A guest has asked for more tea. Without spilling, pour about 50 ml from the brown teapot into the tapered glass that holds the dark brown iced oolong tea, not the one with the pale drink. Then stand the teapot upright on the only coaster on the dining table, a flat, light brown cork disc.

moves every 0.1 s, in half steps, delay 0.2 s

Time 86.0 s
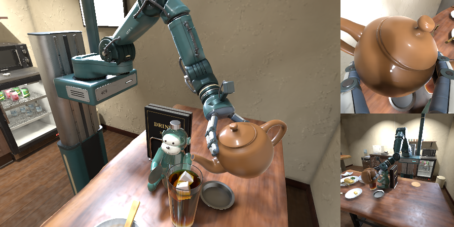C527 R537562337531549419406503466106t500435621i510560624m490556624e490487401

R494496501501500490500
hold
hold
hold
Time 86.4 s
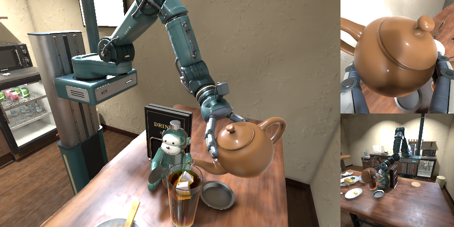C527 R537562337536548420407513466106t500435621i510560624m490556624e489486399

R498494502497500512500
R498494502496500522500
R500494502493500527500
R500494502493500529500
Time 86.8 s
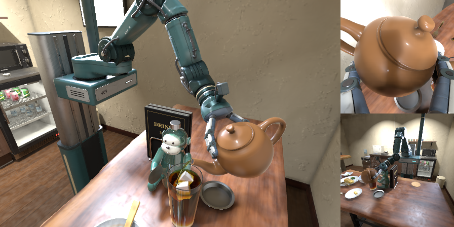C527 R537562337534548419406509466106t500435621i510560624m490556624e489486400

R503494506493500527500
R508492515495500526500
R519486532496498520500
R529482549496498516500
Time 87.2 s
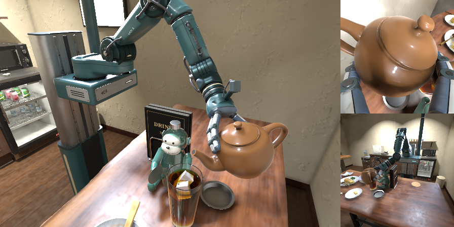C527 R537561337523551417407488466106t500435621i510560624m490556624e492488403

R533480566496496516500
R534482578496496516500t500544506i500464504m500467502
R527484589494496515500
R518488598495494513500
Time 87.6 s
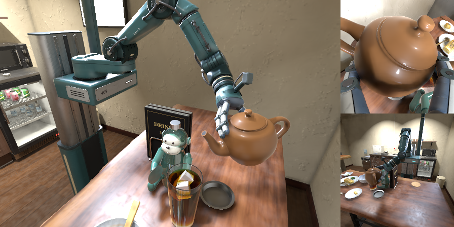C527 R544559347517552416410473465106t500435621i510560624m490556624e495488411

R505492601497494512500
R495496602497494508500
R487500601497494506500
R481504601500494504500
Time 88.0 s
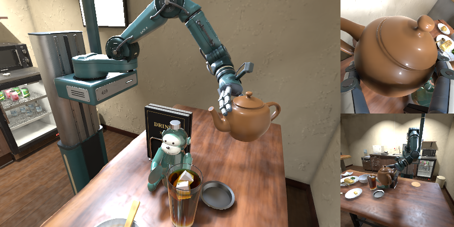C527 R548557369515551415415463463106t500435621i510560624m490556624e498487425

R473508600500492502500
R468512597500492500500
R462514594500494500500
R458518594500494500500
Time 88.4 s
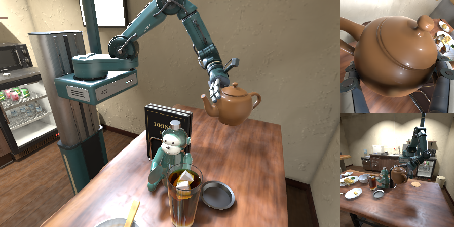C527 R545559391518551416419460458106t500435621i510560624m490556624e497485439

R452520591498494500500
R448524587498494500500
R445528585500492500500
R441532580500492500500
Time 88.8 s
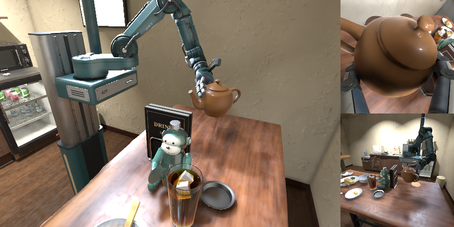C527 R537563412523551417421459454106t500435621i510560624m490556624e495484453

R438534576500492500500
R434538571500492500500
R431544563500492500500
R428548555500490500500
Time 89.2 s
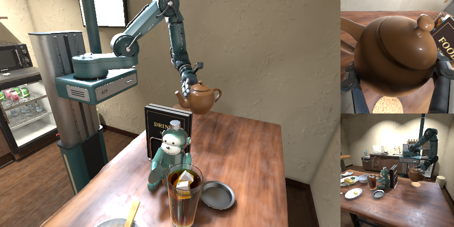C527 R525571431528551418424460449106t500435621i510560624m490556624e493487469

R431550543500490500500
R437548529500492500500
R450538515500494500500
R465526506500496502500
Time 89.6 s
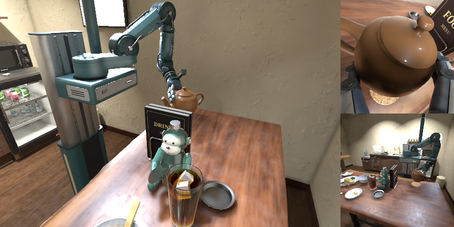C527 R510582443535550421428460443106t500435621i510560624m490556624e489495487

R480512502
hold
hold
hold
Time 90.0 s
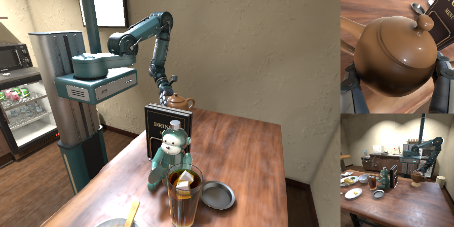C527 R503589446537551422431459440106t500435621i510560624m490556624e487503495

hold
R498496498500500498500
hold
hold
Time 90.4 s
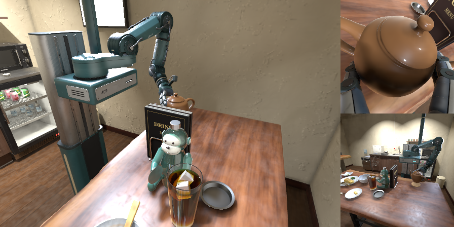C527 R503588446537551422431459441106t500435621i510560624m490556624e487503495

hold
R496504500
R494512499
R494518497498498500500
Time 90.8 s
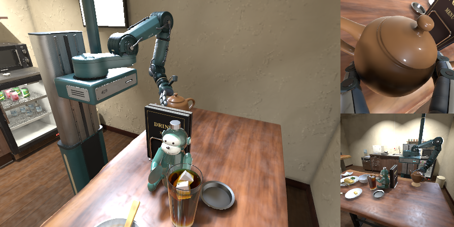C527 R503588446537551422430460440106t500435621i510560624m490556624e487503495

R496522500496498498500
R496522500
R496520500
R496516498
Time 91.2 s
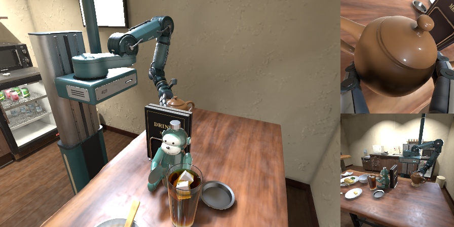C527 R503593446538550422431459441106t500435621i510560624m490556624e488508497

R496512498
R496508500
R496504500
R496500500
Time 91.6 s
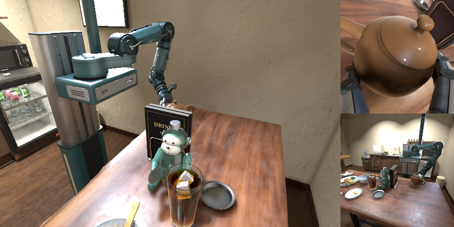C527 R503598445538549422430459441106t500435621i510560624m490556624e489513498

hold
hold
R498500498t500534507i500473505m500476503
Rt500511504i500491503m500492502
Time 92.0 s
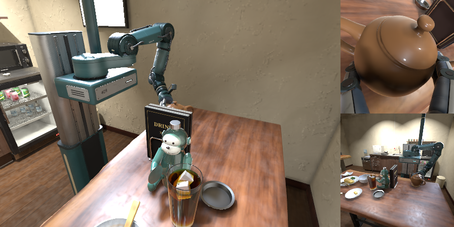C527 R503599446538549422431459441106t500435621i510560624m490556624e489514498

Rt500499500i500501500m500501500
Rt500498499i500502499m500502500
Rt500497498i500503498m500503500
Rt500497498i500504498m500504500
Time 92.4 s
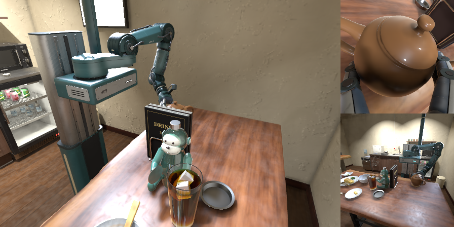C527 R503599446538549422431459441106t500434621i510561624m490557624e489514498

Rt500491494i500511494m500513494
Rt500494496i500509495m500512494
Rt500497497m500510494
hold
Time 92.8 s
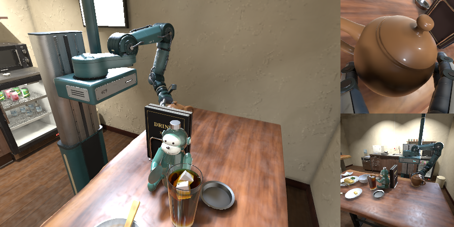C527 R503599446538549422430459441106t500429618i510566621m490562623e489515498

Rt500501500
hold
R496498500t500495497i500506496m500506496
R493492507t500494496i500507495m500507495
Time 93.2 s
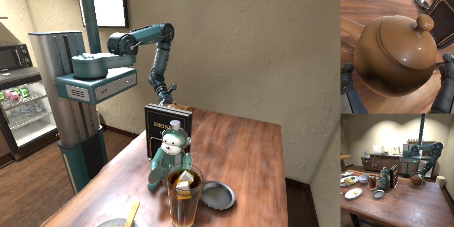C527 R503599446538549422430459441106t500426615i510572617m490572617e489515498

R488484519m500506496
R480474534
R475464546i500501499
R473452549
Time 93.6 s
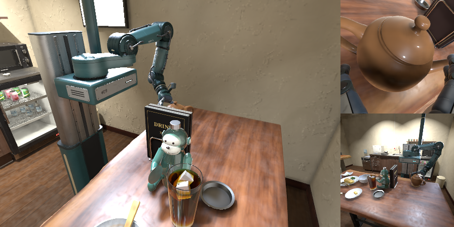C527 R501597448538549422431459441106t500421612i510578614m490578614e487513500

R473442549
R475434544
R480430536
R485432527
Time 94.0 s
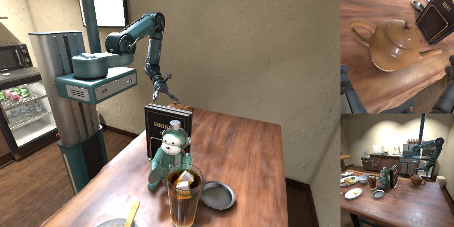C527 R496587459538549422431460440106t500420612i510579613m490579613e476501506

R488436519
R493450511
R495466506
R500482502
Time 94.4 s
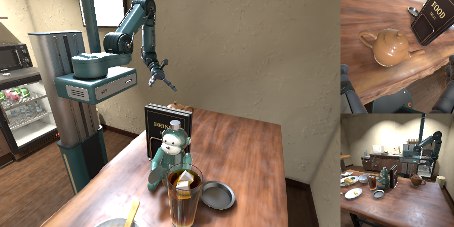C527 R492572466538550422431460440106t500420612i510579613m490579613e466487502

hold
R500500496500500500500
hold
hold
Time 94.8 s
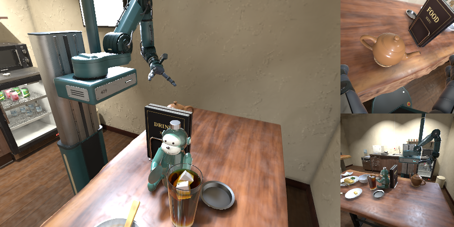C527 R492567467538549422431460441106t500420612i510579613m490579613e464483500

hold
hold
hold
hold
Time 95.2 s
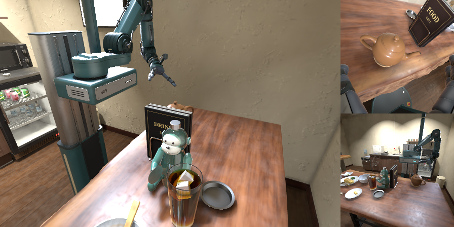C527 R492568467538549422431459440106t500420612i510579613m490579613e464483500

hold
hold
hold
hold
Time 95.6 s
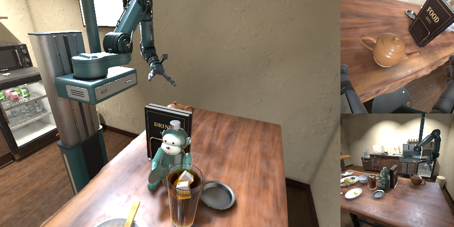C527 R492568467538549422431459440106t500420612i510579613m490579613e464483500

hold
hold
hold
hold
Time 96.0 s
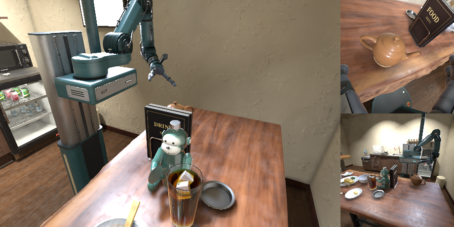C527 R492568467538549422431459440106t500420612i510579613m490579613e464483500

hold
hold
hold
hold
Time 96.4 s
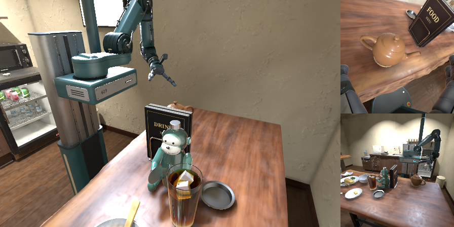C527 R492568467538549422431459440106t500420612i510579613m490579613e464483500

done
